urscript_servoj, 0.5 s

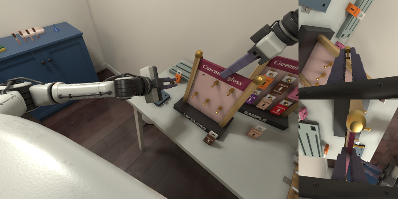R joints 96 21 -83 68 102 -78 -25, 592 -26 271, 13 40 -91, -95 30 0, 9. L joints 42 55 -61 118 12 -41 10, 581 150 162, 83 -36 -42, 55 51 66, 13. Torso joints 391. Base. Head 28 49. Camera 139 37 557, 58 31 -75, 47 -88 0
servoj([1.6760, 0.3664, -1.4490, 1.1837, 1.7878, -1.3591, -0.4396]) # right
rq_move(237) # right
servoj([0.7260, 0.9518, -1.0723, 2.0595, 0.2110, -0.7101, 0.1712]) # left
rq_move(230) # left
set_torso([0.391])
set_base([0.000, 0.000, 0.0000])
set_head([0.4879, 0.8543])

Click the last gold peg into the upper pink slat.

servoj([1.6760, 0.3665, -1.4492, 1.1845, 1.7873, -1.3587, -0.4387]) # right
rq_move(254) # right
servoj([0.3489, 0.6310, -0.8169, 1.9725, -0.7241, -0.3881, 0.3376]) # left
rq_move(255) # left
set_base([0.000, 0.000, -0.0005])
